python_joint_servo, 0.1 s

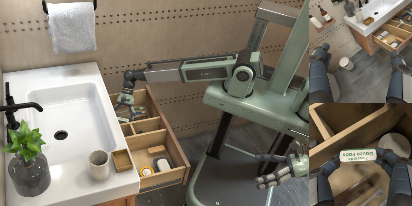R joints 85 65 176 41 -76 -22, 254 -673 672, 63 15 -77, 24 -97 0, 67, tips 0 -46 145, 12 37 147, -12 37 147. L joints 4 101 47 59 -85 -5, 568 0 1083, 26 -84 -48, -94 -11 -31, 126, tips 0 75 145, 12 -74 147, -12 -74 147. Torso joints 598. Camera 1280 -129 1879, -69 -25 -67, -42 90 10
right.servo_j([1.476, 1.141, 0.176, 0.714, -1.332, -0.390])
right.gripper.move(0.067)
right.move_thumb(0.000, -0.046, 0.145)
right.move_index(0.012, 0.037, 0.147)
right.move_middle(-0.012, 0.037, 0.147)
left.servo_j([0.078, 1.770, 0.047, 1.034, -1.481, -0.081])
left.gripper.move(0.126)
left.move_thumb(0.000, 0.075, 0.145)
left.move_index(0.012, -0.074, 0.147)
left.move_middle(-0.012, -0.074, 0.147)
torso.move(0.598)

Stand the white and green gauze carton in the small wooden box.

right.servo_j([1.476, 1.148, 0.174, 0.713, -1.337, -0.386])
right.gripper.move(0.052)
right.move_thumb(0.000, -0.037, 0.145)
right.move_index(0.012, 0.029, 0.146)
right.move_middle(-0.012, 0.030, 0.146)
